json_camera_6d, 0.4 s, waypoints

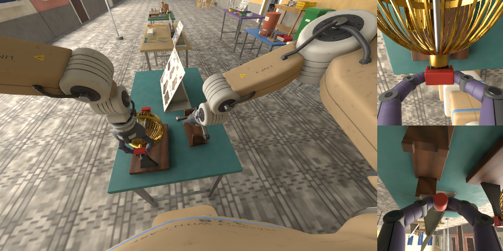R 16 -25 588, -22 4 97, -94 27 -23, 16, tips 0 -16 146, 0 17 146. L -182 94 473, 0 66 75, 99 -10 9, 36, tips 0 26 145, 0 -27 146. Base. Camera 593, 0 -65 -76
{"right": {"position": [0.016, -0.025, 0.588], "rotation": [0.270, 0.963, 0.019, -0.937, 0.267, -0.226], "gripper": 0.016, "thumb": [0.000, -0.016, 0.146], "index": [0.000, 0.017, 0.146]}, "left": {"position": [-0.182, 0.094, 0.473], "rotation": [-0.134, -0.748, 0.650, 0.991, -0.101, 0.088], "gripper": 0.036, "thumb": [0.000, 0.026, 0.145], "index": [0.000, -0.027, 0.146]}, "base": [0.000, 0.000, 0.000]}

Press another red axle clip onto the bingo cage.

{"right": {"position": [0.016, -0.025, 0.588], "rotation": [0.270, 0.963, 0.019, -0.937, 0.267, -0.226], "gripper": 0.001, "thumb": [0.000, -0.003, 0.140], "index": [0.000, -0.003, 0.138]}, "left": {"position": [-0.182, 0.100, 0.479], "rotation": [-0.133, -0.747, 0.651, 0.991, -0.100, 0.088], "gripper": 0.021, "thumb": [0.000, -0.003, 0.133], "index": [0.000, 0.015, 0.125]}, "base": [0.000, 0.000, 0.000]}
